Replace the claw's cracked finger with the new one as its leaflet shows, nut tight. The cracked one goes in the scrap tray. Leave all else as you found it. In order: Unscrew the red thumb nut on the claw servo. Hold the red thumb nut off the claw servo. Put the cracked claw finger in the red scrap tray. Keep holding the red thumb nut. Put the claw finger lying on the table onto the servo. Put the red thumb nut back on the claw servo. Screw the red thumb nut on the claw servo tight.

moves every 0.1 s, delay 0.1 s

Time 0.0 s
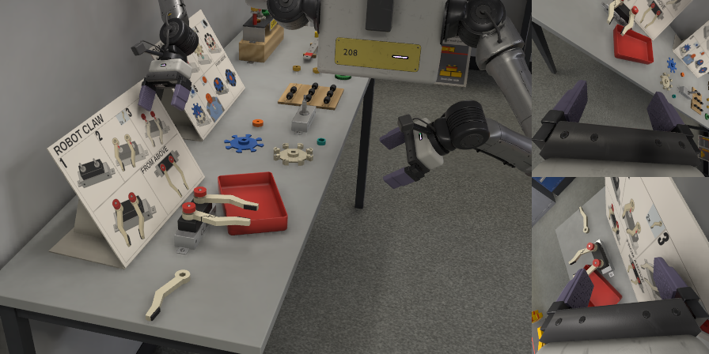C529 R440666623480571433417524551094e438588722 L565670564425560527503462592094e664679587

hold
R500498500 L500498500
R500494500e500494500 L500494500e500494500
R500488500e500488500 L500487500e500487500
R500481500e500481500 L500481500e500481500
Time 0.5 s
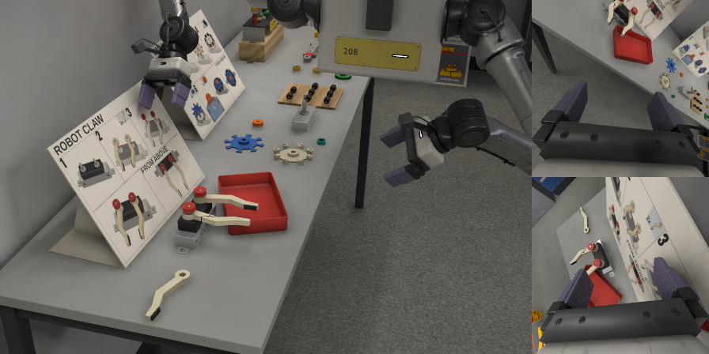C529 R440664623480571433417524551094e438587722 L565668564425560527503462592094e664678587

R500476500e501476500 L500477500e500478499
R500473500e502473500 L500473500e499476498
R500476500e501475500 L500475500e500477499
R500478500e500478500 L500478500e500478500
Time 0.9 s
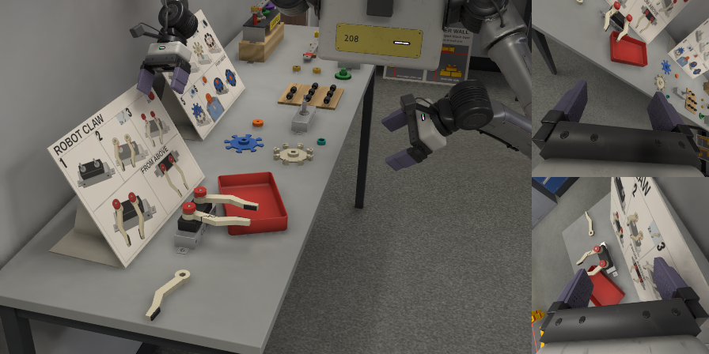C529 R440654623480571433417524551094e438578722 L565658564425560527503462592094e663669587

R500477500e500478500 L500478500e500478500
R500477500e500477500 L500477500e500477500
R500477500e500477500 L500477500e500477500
R500478500e500478500 L500478500e500477500
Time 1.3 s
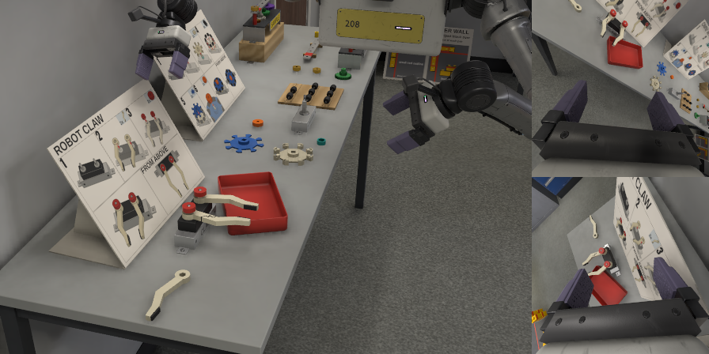C529 R440645623480571433417524551094e439568722 L565649564425560527503462592094e663660587

R500478500e500478500 L500479500e500478500
R500479500e500479500 L500479500e500479500
R500479500e500479500 L500479500e500479500
R500479500e500480500 L500479500e500479500
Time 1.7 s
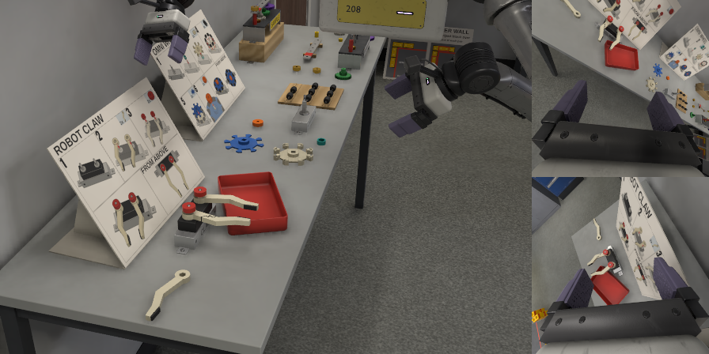C529 R440636623480571433417524551094e439559722 L565640564425560527503462592094e663651587

R500480500e499480500 L500479500e500479500
R500479500e499479500 L500479500e500479500
R500480500e499480499 L500480500e500479501
R500483500e497483499 L500484500e500480502
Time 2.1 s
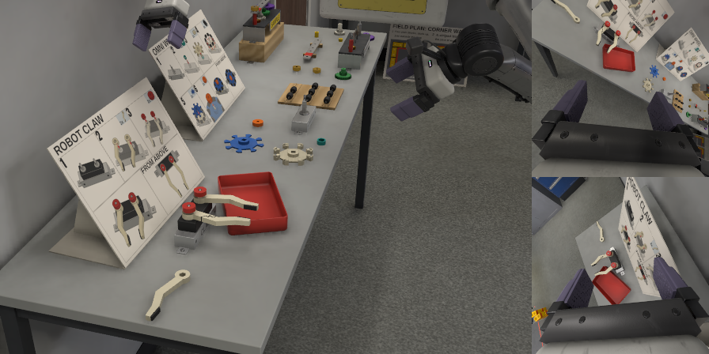C529 R441627623480571433417524551094e439551722 L565631564425560527503462592094e663642587

R500490500e497490499 L500489500e501486502
R500496500
hold
hold
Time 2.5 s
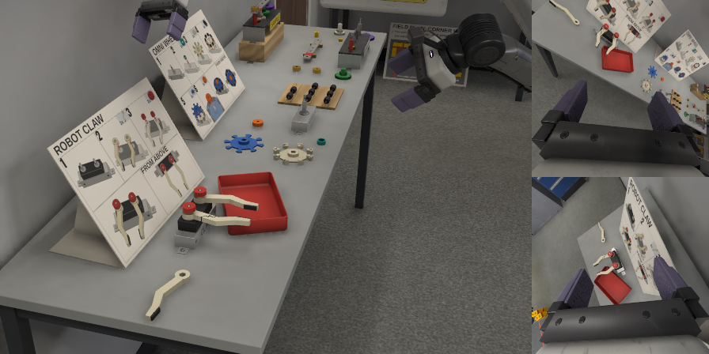C529 R441624623480571433417524551094e438546722 L565628564425560527503462592094e664636587

hold
hold
B500500499
B503500494
B508500483
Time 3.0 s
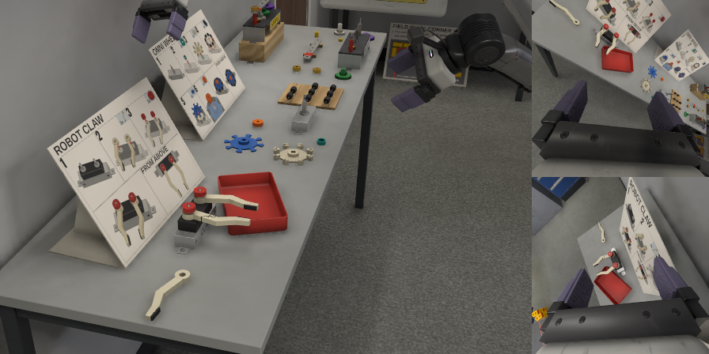C529 R440623624479571433417524551094e438546722 L565628564425560527503462592094e664636587

B513500471
R499499499 B518500459
B523501450
B528503440
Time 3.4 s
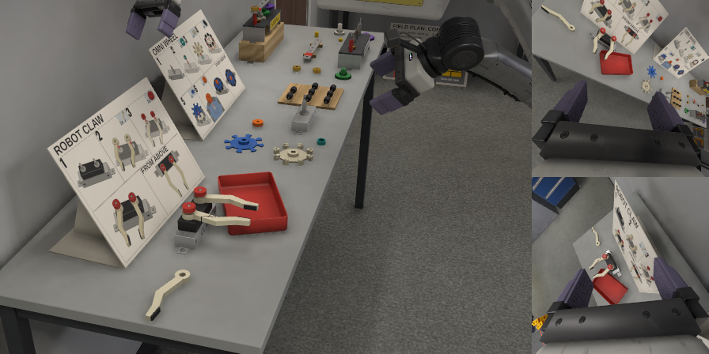C529 R434623631474571435422524558094e440546727 L553628561428560534511462592094e655636577

B532504432
B536505426
B537508421
B538511418
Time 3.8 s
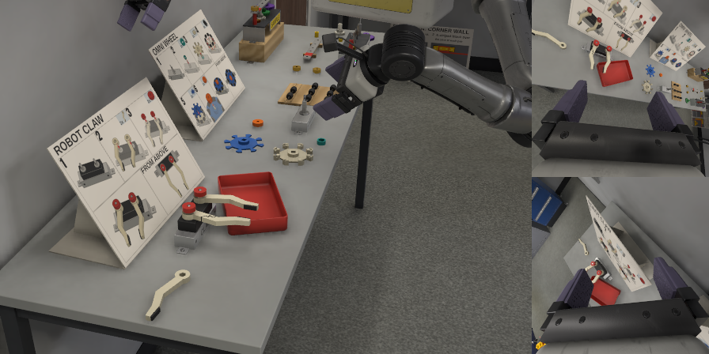C529 R425623646461571442435524572094e449546739 L527628554436560548529462588094e632636551

B538512417
B538514417
B535517420
B532518423
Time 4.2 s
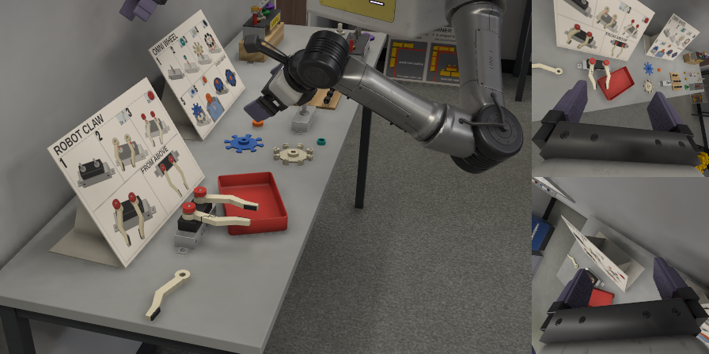C529 R421623665448571452454524585094e466546750 L499627551449560561549462578094e600636524

B529518428
L499500501 B524517436
B520516445
B516513454
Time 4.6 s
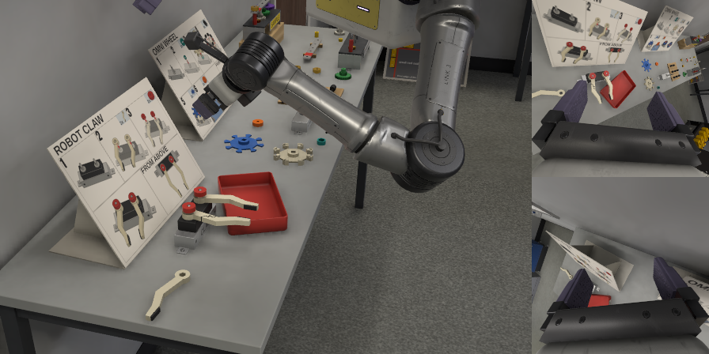C529 R425623680440571463472524593094e486546755 L478627554462560570563462567094e570636507

B512511464
B507507476
B503504488
hold
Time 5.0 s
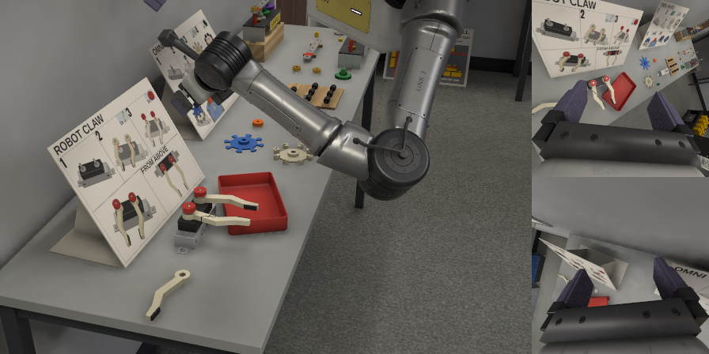C529 R428623687437571469481524595094e498546756 L470628556469560573569462561094e554636500

hold
hold
hold
hold
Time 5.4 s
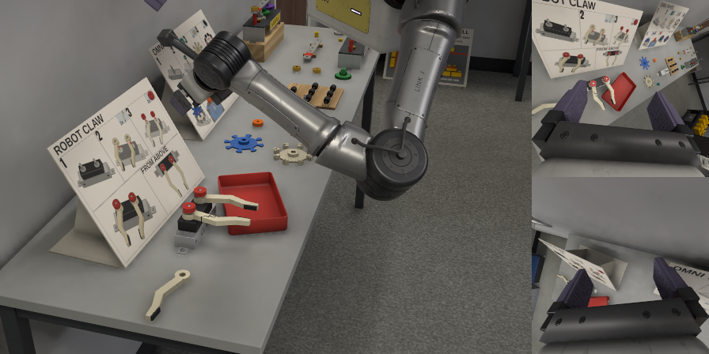C529 R428623688437571469481524595094e499546756 L470628556469560573569462561094e554636500

R500505493495507495460 L500507491495494496460
R500511486488516490460 L500515482490486491460
R502518475482525485460 L501522472486478488460
R504522468479531482461 L501526467484473487500
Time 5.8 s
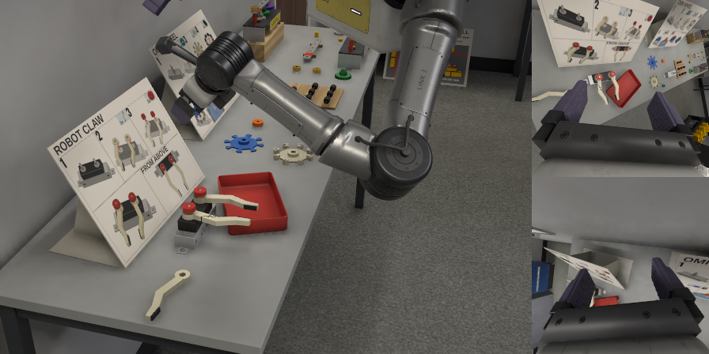C529 R428626684439574471497535594084e496549757 L470631552465569564558463572094e555635498

R505523464479534480500 L501528465483470489460
R505523463479535480500 L501527464483468491468
R506523463480536481500 L501526464484467495500
R507524462481537482500 L501526464484467498500
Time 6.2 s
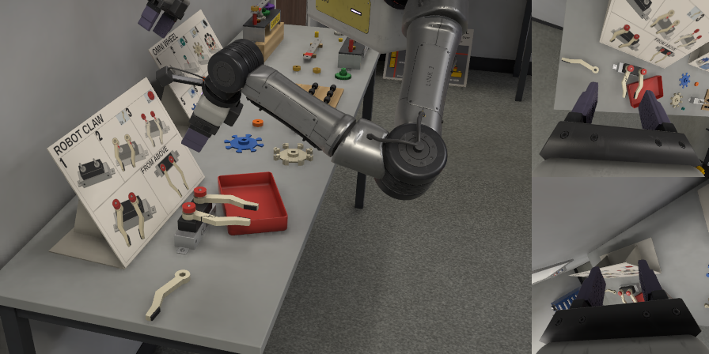C529 R430636669448581475551553568050e482572756 L471643537457586528516477596060e560632494

R508524461482538482500 L502526464485467501500
R508524460483539482500 L502524465486467504500
R509523459485540483500 L502520471489473505500
R510523458486540484500 L501515479492480505500
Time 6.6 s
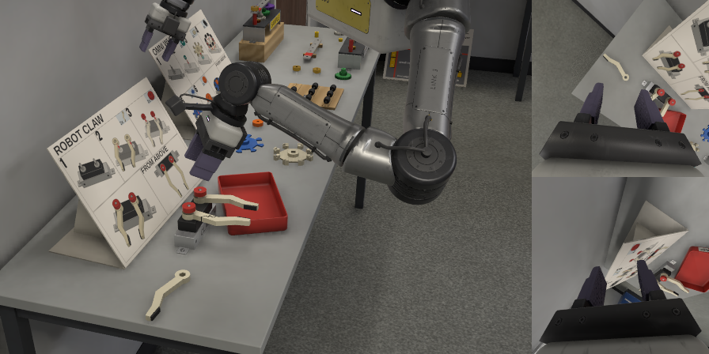C529 R434646653458588479588546516050e469597745 L471653523451586488470496595051e565634495

R511523457487540484500e480554453 L500508488495489503500
R512523456487541484500
R513523455489542485500
R514523454490543486500
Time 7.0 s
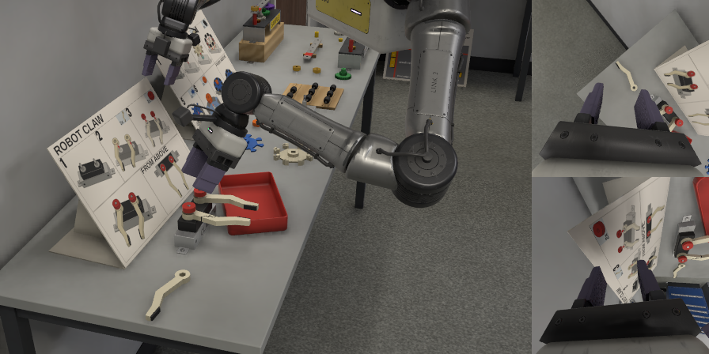C529 R438655636468593484587523457050e460620726 L471656518450583477458500591051e567637497

R515523453491543487500 L501500500500500500500
R516523452492543487500
R517523452494544488500
R517523450495544488500e507526442
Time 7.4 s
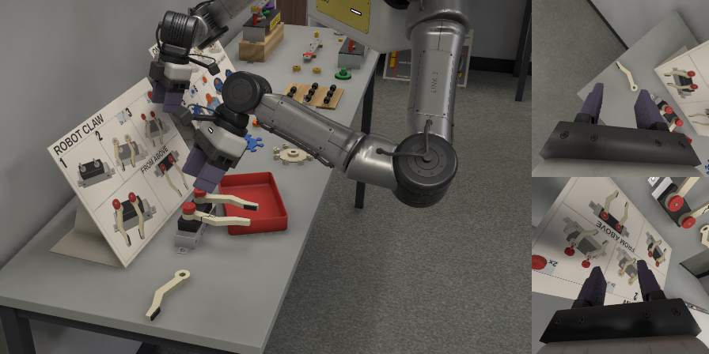C529 R445665616479597490548501412050e461641702 L471656518450583477458500591051e567637497

R517522449496544489500e500512447
R517522449497544490500e498506448
R519522449498544490500e509512446
R520523449499545491500e521518443
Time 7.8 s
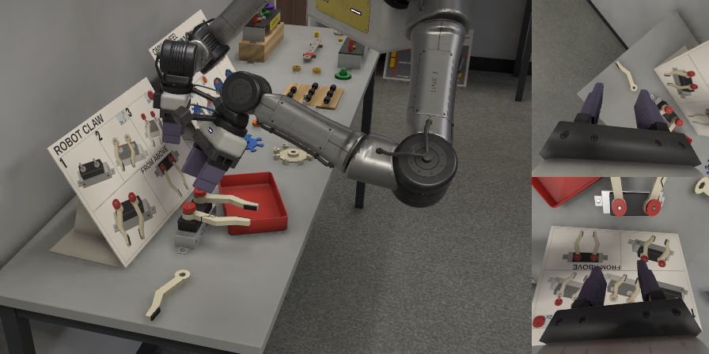C529 R452674595489599496486494401050e463648679 L471656519450583477458500591051e567637497

R519526452500545492500e530519446
R516530460501544494500
R511534474501540496500
R505533487500534498500
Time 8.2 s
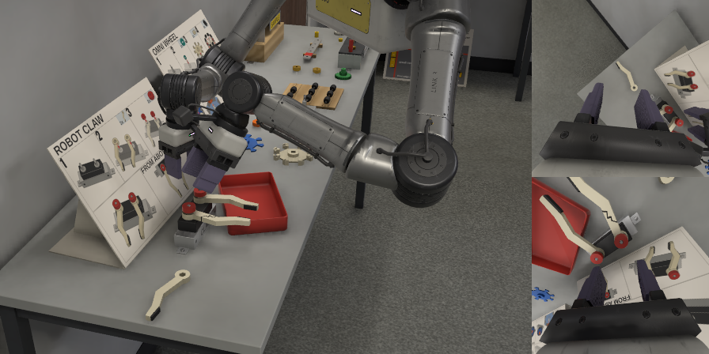C529 R459685577499600500430499428050e474655657 L471656518450583477458500591051e567637497

R501524496499522499500
R499512500499510500500
R499504500500503501500
R499502501500501501500
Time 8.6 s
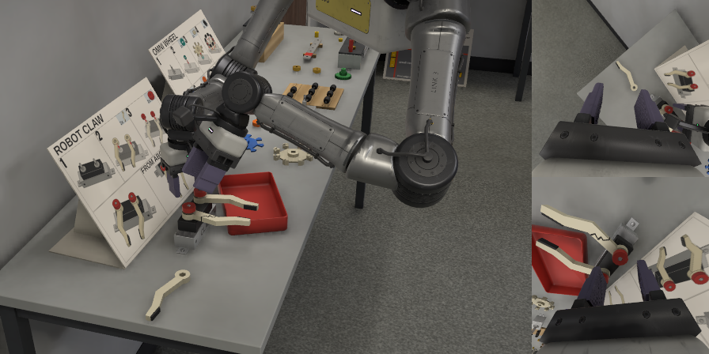C529 R460693575501600500414501450050e482659652 L471656518450583477458500591051e567637497

hold
hold
hold
hold
R500508500
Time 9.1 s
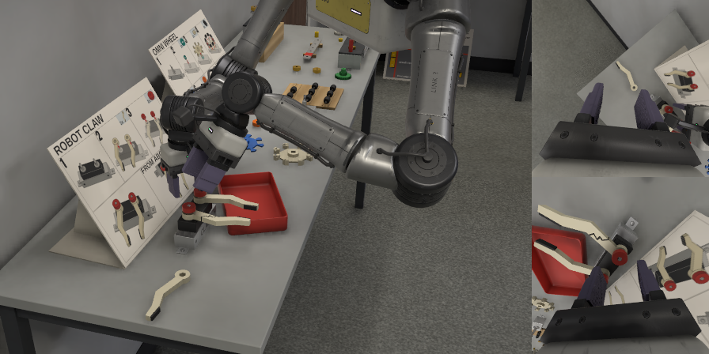C529 R460694575500600500413500450050e482660653 L471656518450583477458500591051e567637497

R500516500
R501522500
R501522500
R501521500e502501502
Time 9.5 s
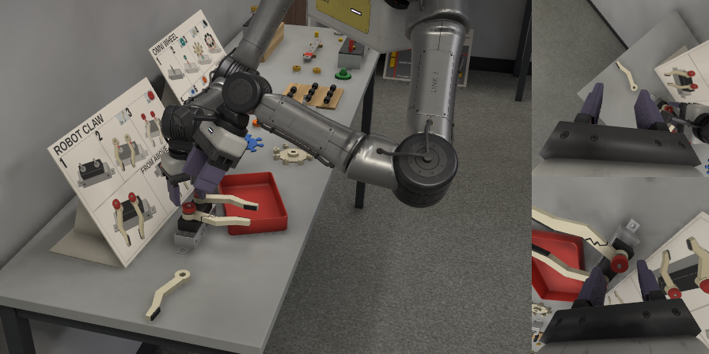C529 R460700575500600500413500450050e483660653 L471656518450583477458500591051e567637497

R500517500
R500510501
hold
R500500500
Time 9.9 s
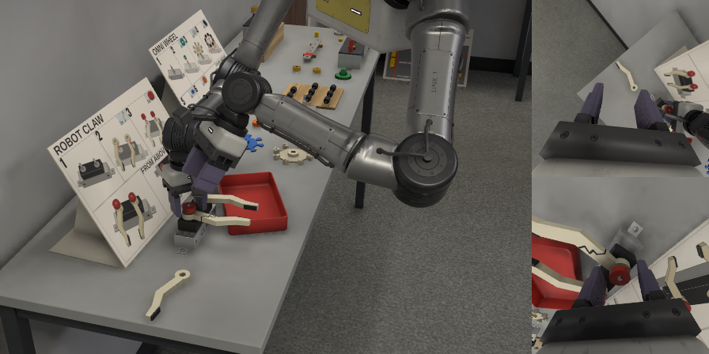C529 R460706575500600500413500450050e484661653 L471656518450583477458500591051e567637497

R499499499500500500460
R499499499500500500460
R500500500500500500460
hold
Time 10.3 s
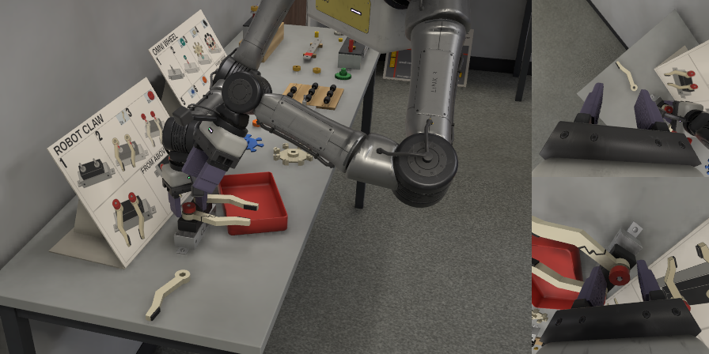C529 R460706575500600500413500450050e484661653 L471656518450583477458500591051e567637497

hold
R500500500500500500460
hold
hold
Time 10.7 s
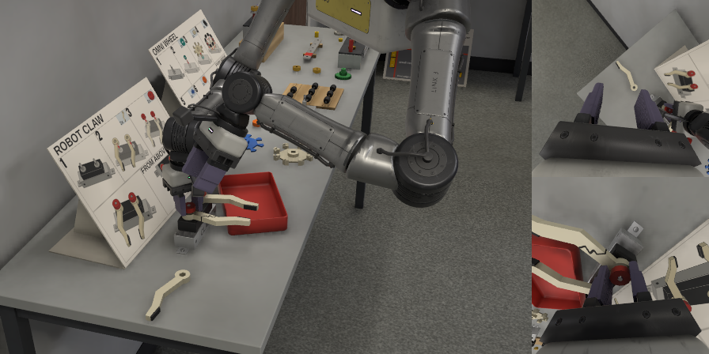C529 R460706575500600500413500450028e484661653 L471656518450583477458500591051e567637497

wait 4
R500500499500476500500
R500499499500452500500
R500499499500440500500e473486506
R500499500500439500500
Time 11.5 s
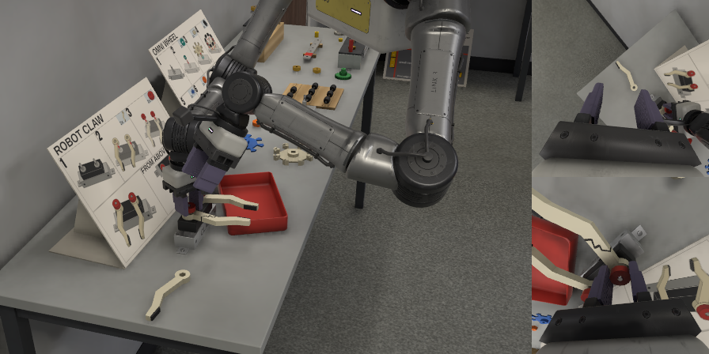C529 R460706575500600500434500425028e480659654 L471656519450583477458500591051e567637497

R500499500500439500500
R500499500500439500500
R500499500500439500500e477482501
R500499500500439500500
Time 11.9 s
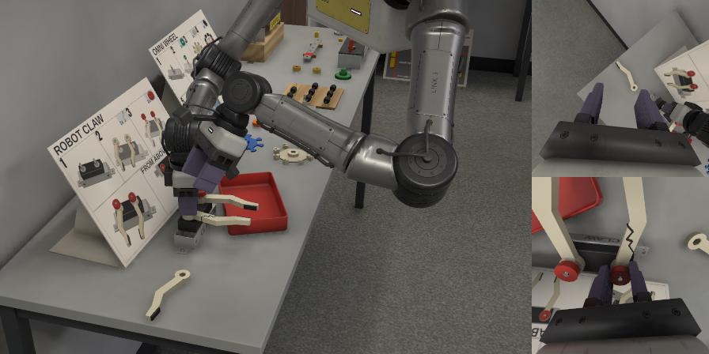C529 R460706575500600500514500401028e470653656 L471656518450583477458500591051e567637496

R500499500500439500500
R500498500500439500500
R500498500500440500500
R500498500500439500500e482481496
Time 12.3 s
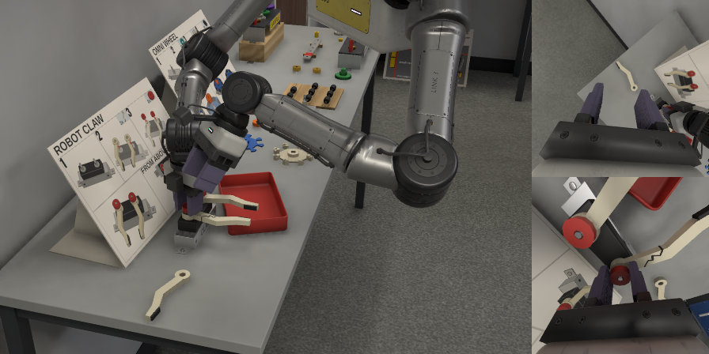C529 R460706575500600500584500446028e462646656 L471656518450583477458500591051e567637497

R500498500500439500500
R500498500500439500500
R500498500500440500500
R500498500500439500500
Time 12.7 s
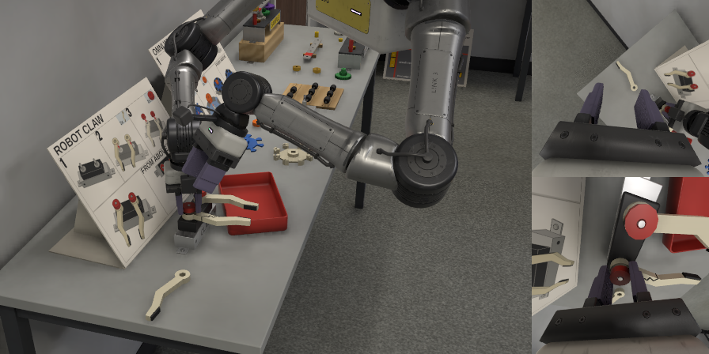C529 R460706575500600500596500529028e456639654 L471656518450583477458500591051e567637496

R500498500500439500500
R499498500500439500500e488481493
R499497500500439500500
R499497500500439500500
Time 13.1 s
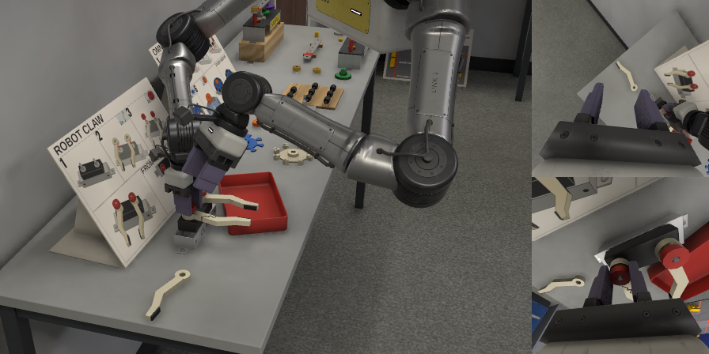C529 R460706575500600500540500592028e452632652 L471656518450583477458500591051e567637496

R499497500500439500500
R499497500500439500500
R499497500500439500500
R499497499500439500500e494484491
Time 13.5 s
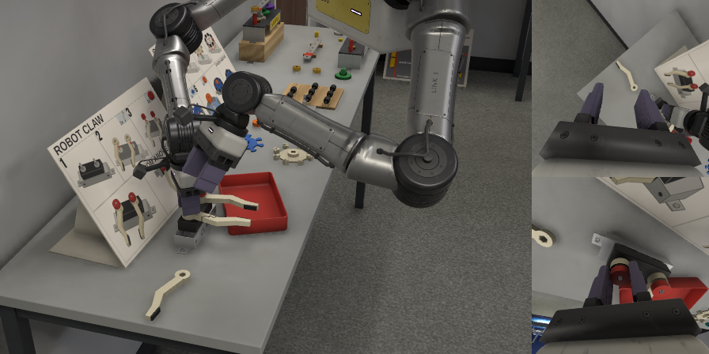C529 R460706575500600500456500590028e449626649 L471656518450583477458500591051e567637496

R499497499500439500500
R499497499500443500500
R500497499500463500500
hold
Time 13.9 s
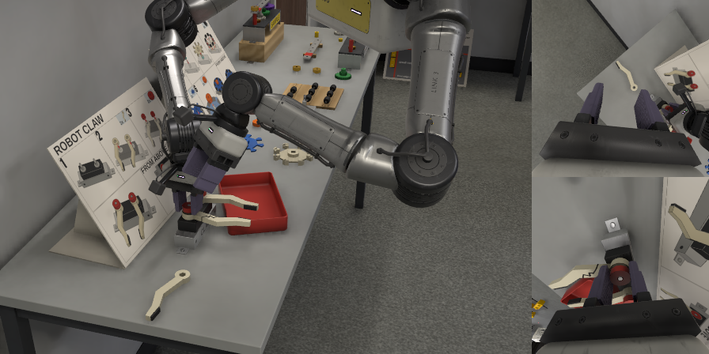C529 R460706575500600500404500526028e447621646 L471656519450583477458500591051e567637497

hold
R500497499499500500500
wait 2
R500497499500500500510
hold
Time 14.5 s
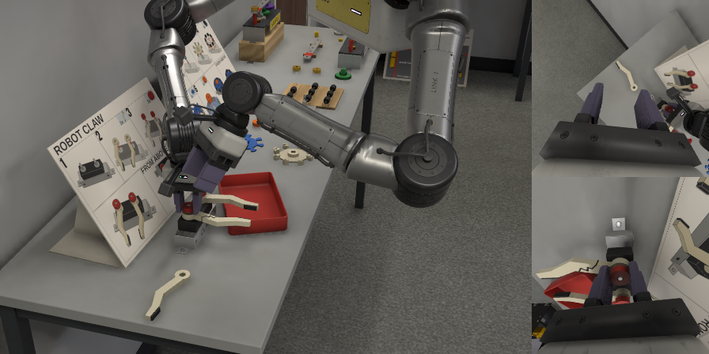C529 R460706575500600500401500514028e446620645 L471656519450583477458500591051e567637497

hold
hold
R499501502500504500500
R500501501500524500500e501504502
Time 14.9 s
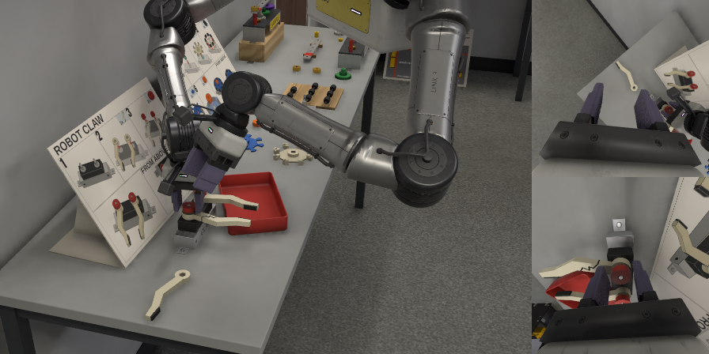C529 R460705575500600500401500514038e446620645 L471656518450583477458500591051e567637497

R500501500500547500500
R500500500500560500500
R500501501500562500500
R500501501500562500500e505512506
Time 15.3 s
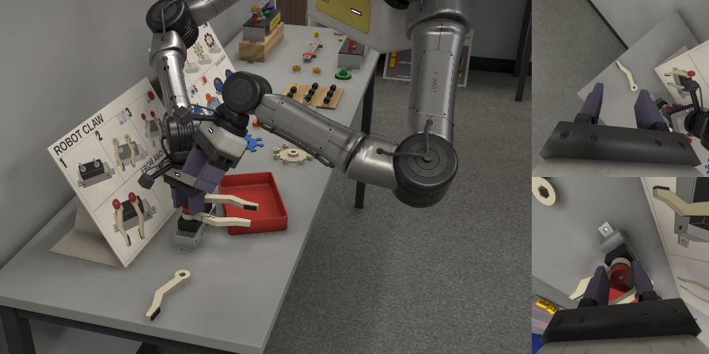C529 R460705575500600500430500572038e447623647 L471656518450583477458500591051e567637497

R500501500500563500500
R500500500500562500500
R500500500500562500500
R500501500500562500500
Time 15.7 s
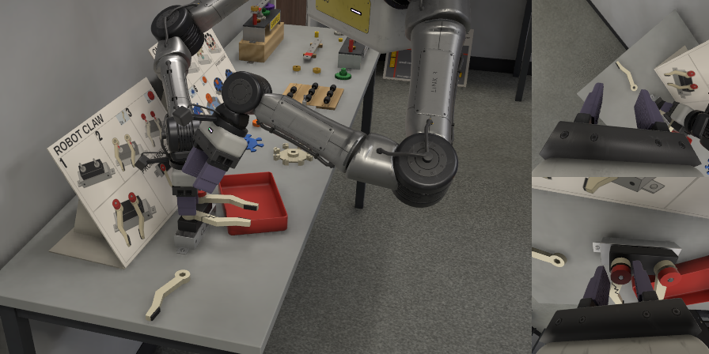C529 R460705575500600500511500599038e450629650 L471656518450583477458500591051e567637497

R500501500500563500500
R501501500500562500500
R501500500500562500500e510515504
R500500500500562500500
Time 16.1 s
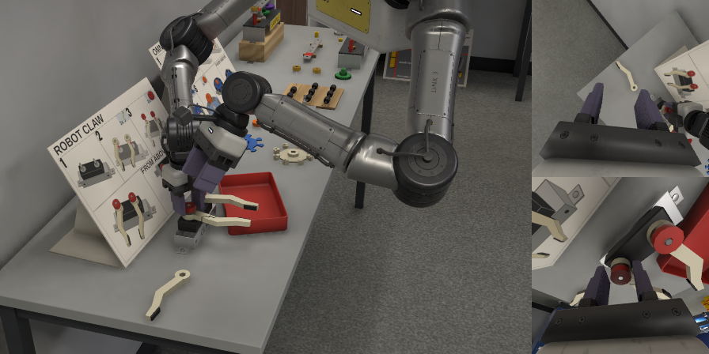C529 R460706575500600500584500554038e454636653 L471656518450583477458500591051e567637497

R500500500500562500500
R501501500500562500500
R501501500500562500500
R500501500500563500500e515515502
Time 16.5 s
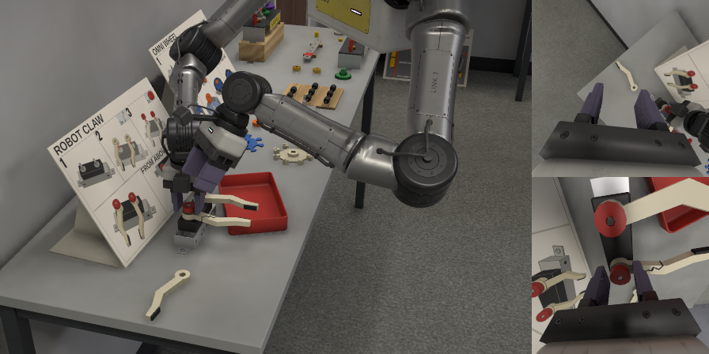C529 R460706575500600500595500469038e459643655 L471656518450583477458500591051e567637497

R499500500500563500500
R500500500500562500500
R501501500500562500500
R501501500500562500500
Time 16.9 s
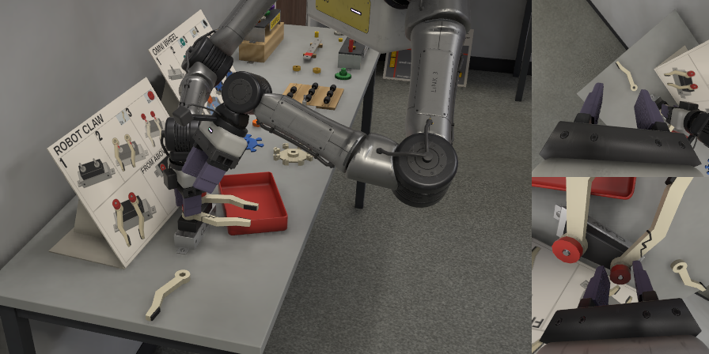C529 R460706575500600500536500407038e466649656 L471656518450583477458500591051e567637497

R500500500500562500500e521516498
R500500500500562500500
R500501500500562500500
R501501499500562500500e526514494
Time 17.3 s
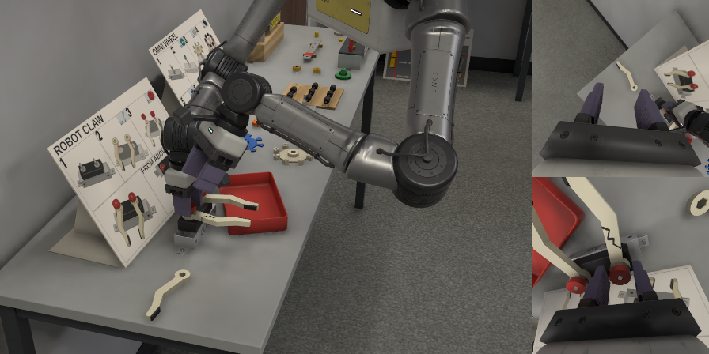C529 R460706575501600500450500413038e475656655 L471656518450583477458500591051e567637497

R500501500500558501462
R500500500500538501500
hold
hold
